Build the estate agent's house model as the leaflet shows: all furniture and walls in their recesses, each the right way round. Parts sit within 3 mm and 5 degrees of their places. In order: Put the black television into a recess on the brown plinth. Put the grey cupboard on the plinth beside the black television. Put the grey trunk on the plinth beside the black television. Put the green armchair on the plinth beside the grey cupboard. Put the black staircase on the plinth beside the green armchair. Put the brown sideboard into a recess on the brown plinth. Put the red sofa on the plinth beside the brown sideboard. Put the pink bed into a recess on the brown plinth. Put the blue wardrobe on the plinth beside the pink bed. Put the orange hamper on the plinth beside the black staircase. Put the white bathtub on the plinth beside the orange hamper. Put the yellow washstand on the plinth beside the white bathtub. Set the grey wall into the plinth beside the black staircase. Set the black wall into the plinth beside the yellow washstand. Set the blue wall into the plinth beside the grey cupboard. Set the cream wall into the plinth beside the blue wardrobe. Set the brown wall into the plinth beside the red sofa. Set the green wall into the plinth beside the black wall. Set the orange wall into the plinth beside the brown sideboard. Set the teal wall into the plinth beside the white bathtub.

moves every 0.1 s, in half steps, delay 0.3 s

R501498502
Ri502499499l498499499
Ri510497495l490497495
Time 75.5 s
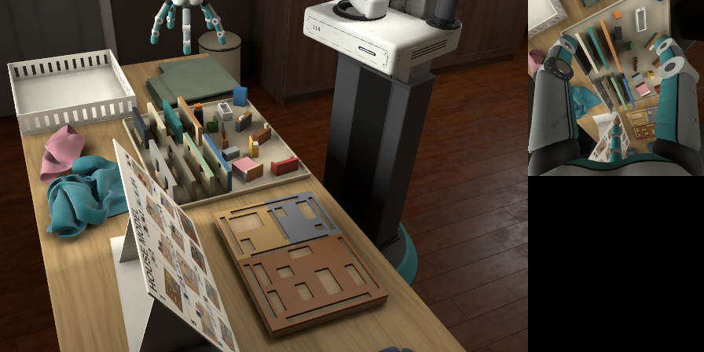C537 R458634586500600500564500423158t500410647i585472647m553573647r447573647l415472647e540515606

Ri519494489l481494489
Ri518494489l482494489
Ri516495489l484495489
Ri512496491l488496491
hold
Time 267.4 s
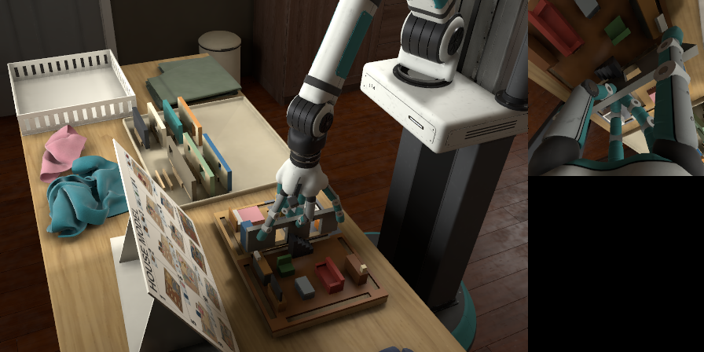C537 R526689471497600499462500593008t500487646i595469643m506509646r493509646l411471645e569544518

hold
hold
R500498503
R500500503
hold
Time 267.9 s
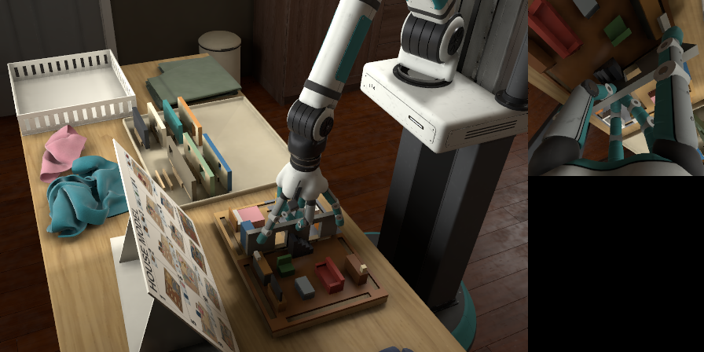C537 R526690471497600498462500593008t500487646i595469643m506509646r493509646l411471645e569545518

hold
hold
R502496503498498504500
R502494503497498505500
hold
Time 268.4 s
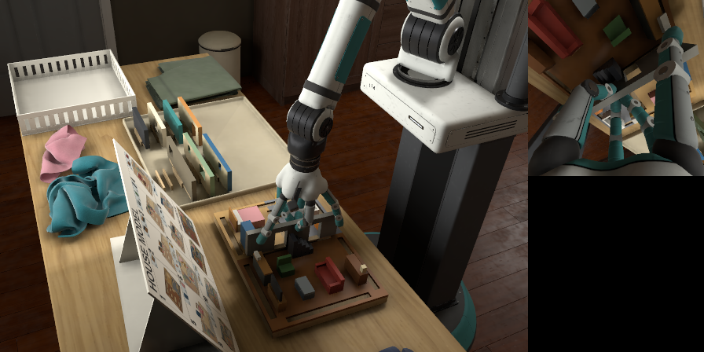C537 R526690471497600498462500593008t500487646i595469643m506509646r493509646l411471645e568545517

R501500502498498501500
R501504502
R502504503
R502502503
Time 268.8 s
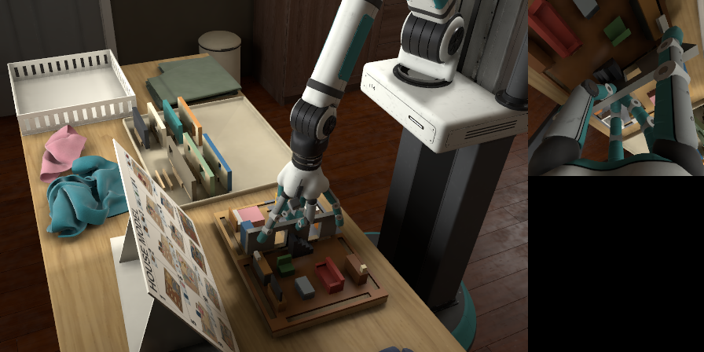C537 R526690471495600497461501592008t500487646i595469643m506509646r493509646l411471645e569544518

R502500503502500499500
R501500502502500496500m495486492r504489494
R498502501501500494500
R498504501
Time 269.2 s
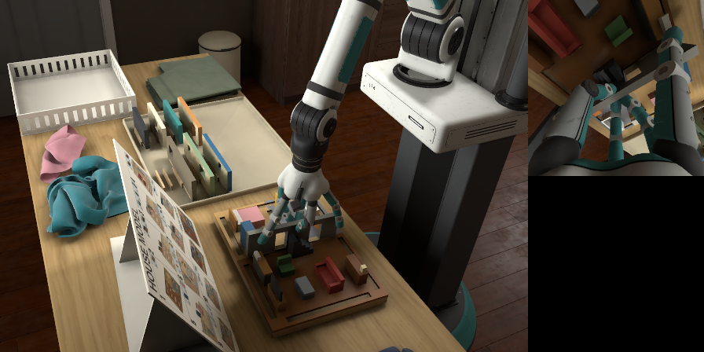C537 R527691472495600497461501592008t500487646i595469643m506509646r493509646l411471645e569545517

R498504501502500499500
hold
hold
R500502503t500512493i504499498m496490493r503492495
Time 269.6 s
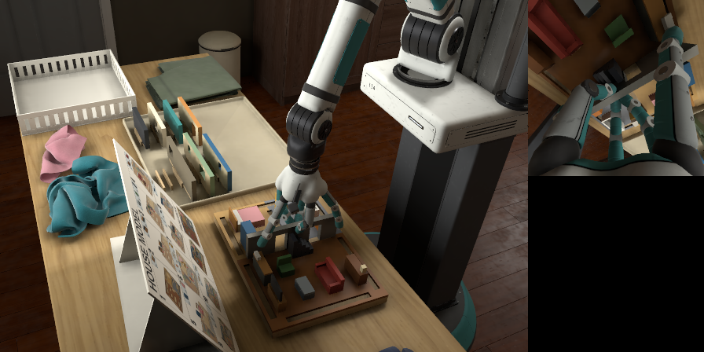C537 R526692471498600498461501592008t500487646i595469643m507509646r493509646l411471645e567546516

Rt500504498i501500499m499496498r501497499
Rt500499500i499500500m501500500r500501500
R501500502i499500501m500501500
R501498502m501501500r499501500
R500494503t500500499
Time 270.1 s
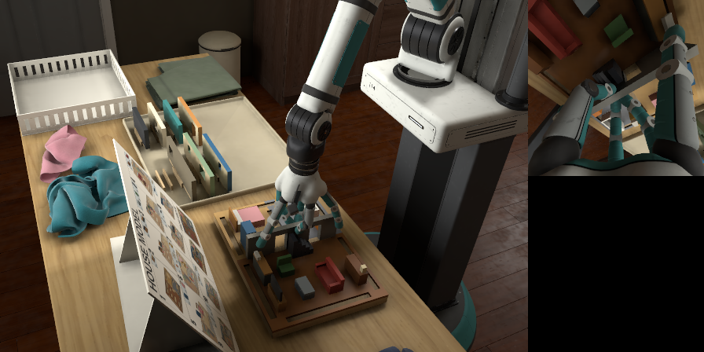C537 R526692471498600498461501592009t500486646i596469643m507510646r493510646l411471645e567546516

R500492503t500497500i502499499m503503500r497503500l496499498
R501490502t500494500i508498495m505506500r496505500l489496494
R502484503t500494500i512496491m504505500l484495491
R499478506t500498500i508497494r498503500l485495490
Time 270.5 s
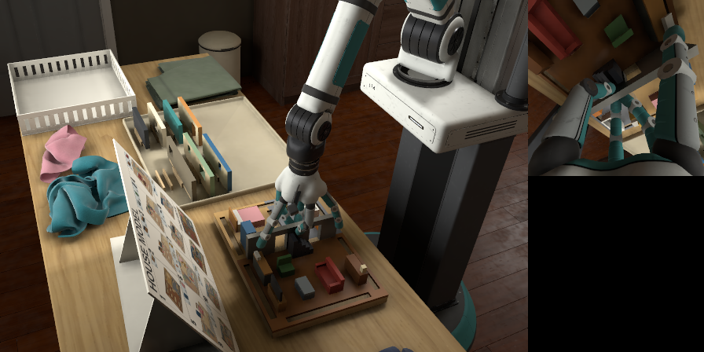C537 R526692471498600498461501592013t500484646i596469643m508511646r492511647l411471645e567546517

R491472512499496498500i510496491l488496491
R482470522500492500500i507498494l492497493
R465480540500486500500i507498494l494498495
R449492555500478500500i507498494
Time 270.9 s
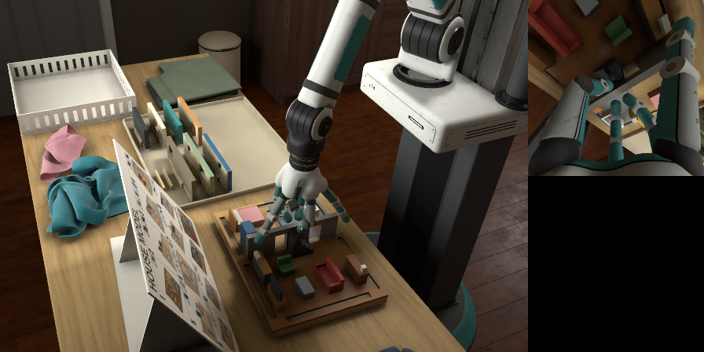C537 R526688472498600498460501592024t500479646i605466636m512516646r488516646l395466636e569544519

R434498572500470500500i504499496
R423498583500466503500
R418498590500464503500i502499498
R418498590501462502500i502499498
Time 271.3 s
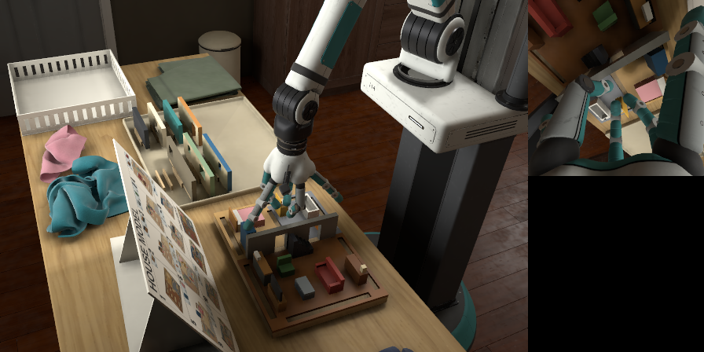C537 R516685481498600498448501586024t500480646i611464631m512516646r488516646l388463630e565543525

R418498590501462502500i504499496
R418498590500464503500i501500499
R418498590500464503500i501500499
R418498590501462502500
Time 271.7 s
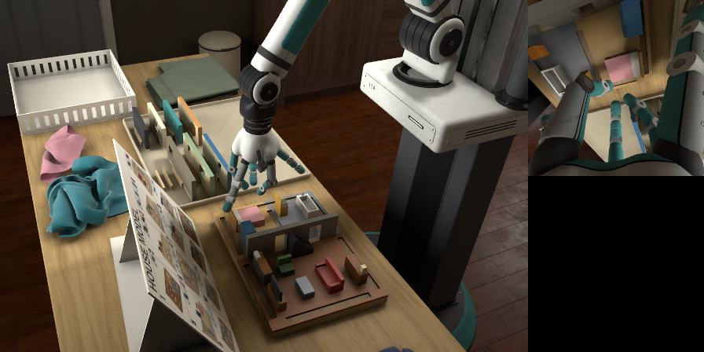C537 R498685500498600497427501568024t500480646i612464630m512516646r488516646l387463629e557545534

R418498590500462500500
R418498590498462501500
R418498590500464503500
R419498589501464502500
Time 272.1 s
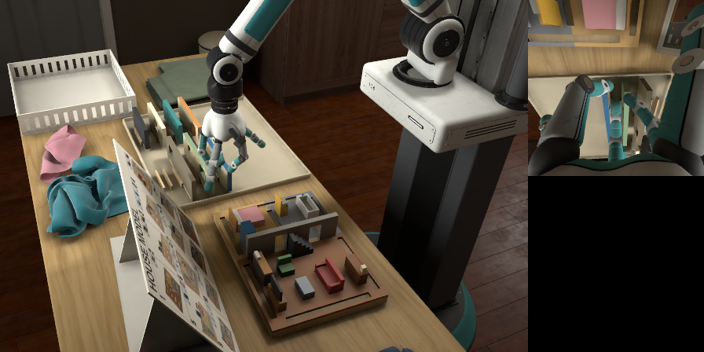C537 R480685519499600496411501545024t500480646i613463629m512516646r488516646l387463629e547549542

R418498587501462502500
R417498588500462503500
R418498590498464501500
R419498589498464501500
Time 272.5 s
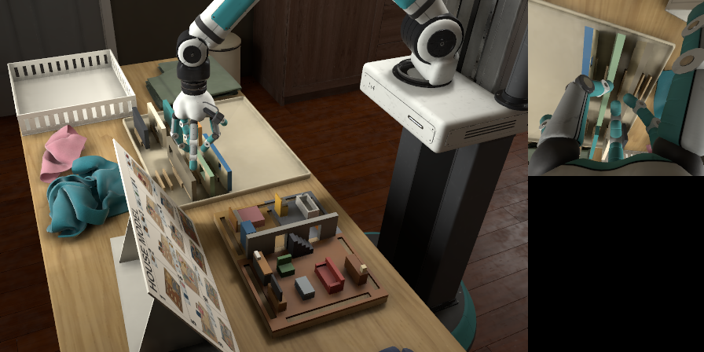C537 R459685541500600495401501514024t500480646i613463629m512516646r488516646l388463629e538558551

R418498587500464503500
R420498586501464502500
R426498578501466502500
R433498570500470503500
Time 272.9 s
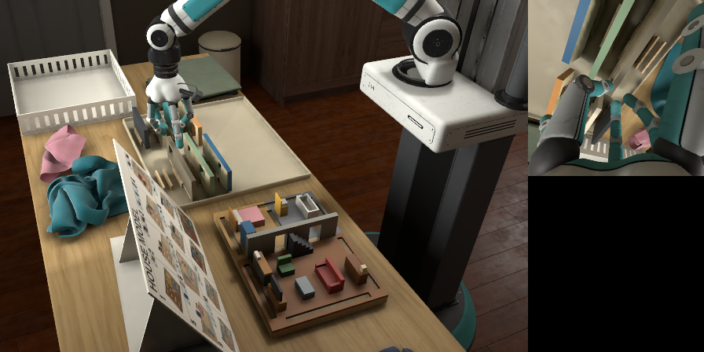C537 R442685558501600493401500489024t500480646i613463629m512516646r488516646l388463629e528571561

R443496560500476503500
R456498547500480500500
R472500529501488502500
R487504515501494502500
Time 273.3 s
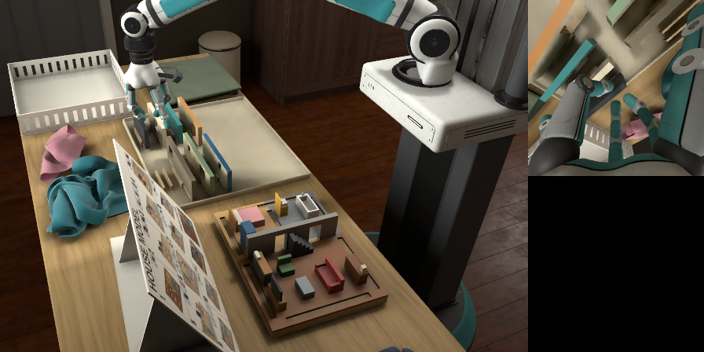C537 R426685575502600493406500466024t500480646i613463629m512516646r488516646l388463629e520590568

R497500505
hold
hold
R502498499
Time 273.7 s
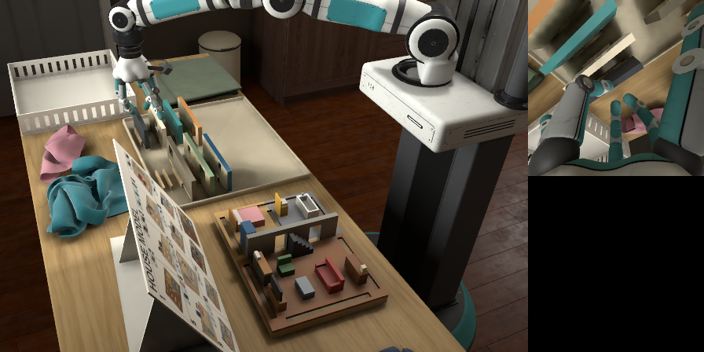C537 R421686581503600494409500458024t500480646i613463629m512516646r488516646l388463629e518601570

hold
hold
R504500499
R504504499
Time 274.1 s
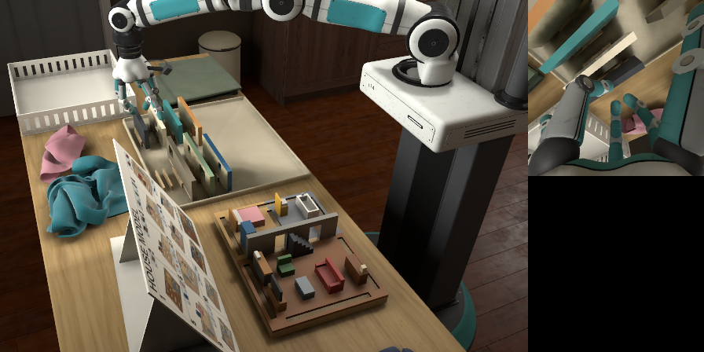C537 R420686581503600494409500458024t500480646i613463629m512516646r488516646l388463629e518602570

R504514502498500501500
R504528502
R504534499
R503534498
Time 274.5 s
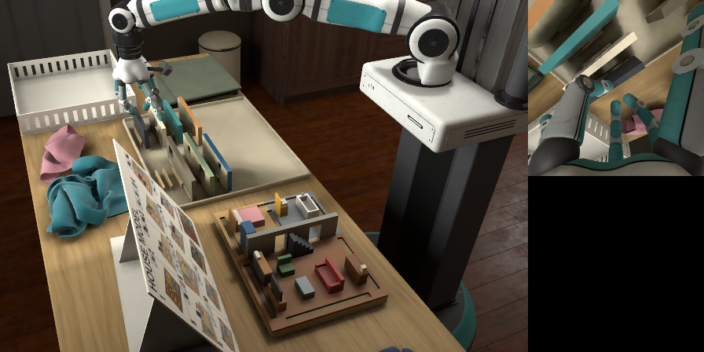C537 R421687581503600494409500458024t500480646i613463629m512516646r488516646l388463629e518602570

R502524499
R503514500
R503504500
hold
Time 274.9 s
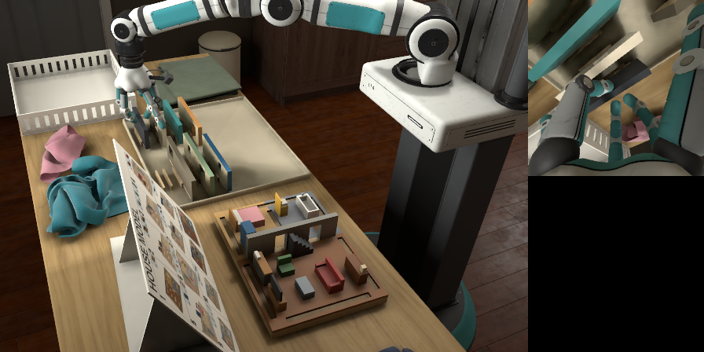C537 R421694581503600493409500458024t500480646i613463629m512516646r488516646l388463629e517606570

hold
hold
hold
hold
R505496496
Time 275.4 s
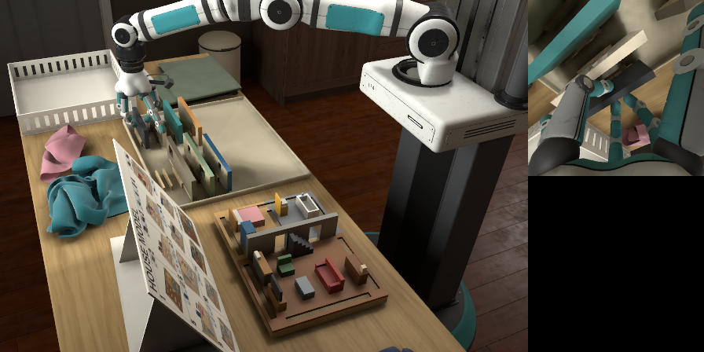C537 R421696581503600493409500458024t500480646i613463629m512516646r488516646l388463629e517607570

hold
hold
hold
R506498498
R506498495
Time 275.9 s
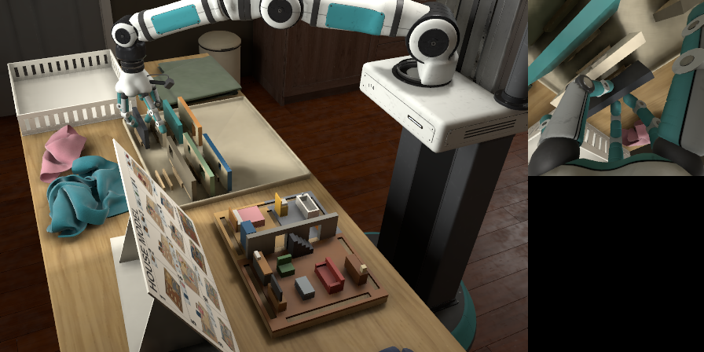C537 R421696580503600493409500458024t500480646i613463629m512516646r488516646l388463629e517606570

hold
hold
hold
Rt500503500m498498500r502498500
